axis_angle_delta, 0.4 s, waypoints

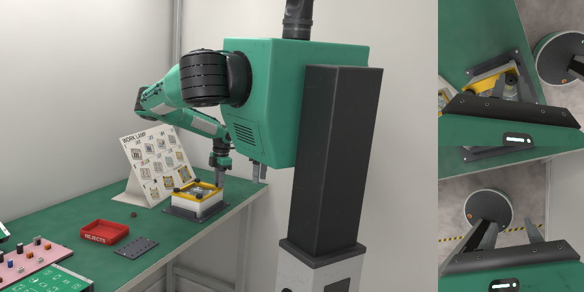R 345 -151 180, 0 0 -100, 50 -87 0, 56. L 549 -107 96, 0 0 -100, -100 7 0, 24. Base. Camera -737 696 635, 83 -51 -24, -51 -86 6

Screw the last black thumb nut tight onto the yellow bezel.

right position: 0.0 0.0 0.0; rotation: -0.97 -0.24 0.02 0.1
left position: -0.1 -0.1 0.0; rotation: 0.00 0.01 -1.00 51.9; gripper: 0.0
base: 0.0 0.0 0.0
